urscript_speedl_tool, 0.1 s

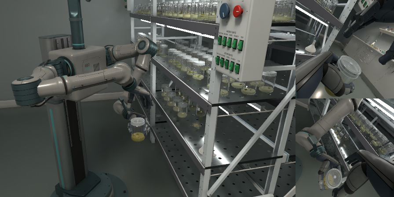R -46 435 996, 0 100 0, 68 1 73, 87, tips 15 -4 122, 21 99 121, 4 99 123, -12 99 120, -28 98 100. L -43 540 978, -4 30 -95, -100 1 5, 50, tips 16 -12 123, 21 -78 123, 4 -77 123, -12 -80 120, -28 -80 107. Camera 729, 0 36 93, 100 0 0

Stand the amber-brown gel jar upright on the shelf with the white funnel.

speedl(in_tool([-0.002, 0.002, 0.079, 0.00, 0.00, 0.00]), a=5) # right
rq_move(15) # right
set_thumb([0.000, 0.000, 0.000]) # right
set_index([0.000, 0.000, 0.000]) # right
set_middle([0.000, 0.000, 0.000]) # right
set_ring([0.000, 0.000, 0.000]) # right
set_little([0.000, 0.000, 0.000]) # right
speedl(in_tool([-0.080, 0.002, 0.025, 0.00, 0.00, 0.00]), a=5) # left
rq_move(157) # left
set_thumb([0.000, 0.000, 0.000]) # left
set_index([0.000, 0.000, 0.000]) # left
set_middle([0.000, 0.000, 0.000]) # left
set_ring([0.000, 0.000, 0.000]) # left
set_little([0.000, 0.000, 0.000]) # left
